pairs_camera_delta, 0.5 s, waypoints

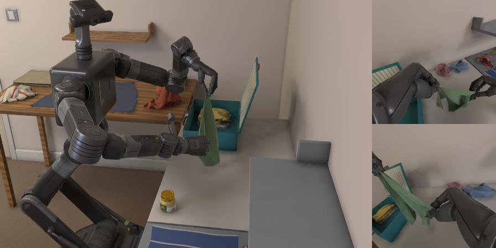R 57 71 1567, 13 9 99, 99 -5 -12, 0, tips 16 42 125, 21 50 126, 8 51 126, -12 47 121, -28 49 109. L 90 -124 1626, 3 100 3, -99 3 14, 0, tips 15 -42 124, 21 -52 126, 3 -45 124, -13 -47 122, -28 -49 109. Base. Camera 951, 0 -90 -44

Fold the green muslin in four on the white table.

R: position x=+0 y=-26 z=-51 rotation rx=-14.0 ry=+4.8 rz=+2.1 thumb thumb_x=+5 thumb_y=+42 thumb_z=-24 index index_x=-3 index_y=-25 index_z=-12 middle middle_x=-3 middle_y=-13 middle_z=-7 ring ring_x=+0 ring_y=+0 ring_z=+0 little little_x=+0 little_y=+0 little_z=+0 | L: position x=+0 y=+10 z=+9 rotation rx=-3.0 ry=-0.4 rz=+0.7 grip=+1 thumb thumb_x=+7 thumb_y=-40 thumb_z=-24 index index_x=-3 index_y=+26 index_z=-12 middle middle_x=+3 middle_y=+10 middle_z=-5 ring ring_x=+0 ring_y=+0 ring_z=+0 little little_x=+0 little_y=+0 little_z=+0 | base forward=+0 left=-1 turn_left=+0.0
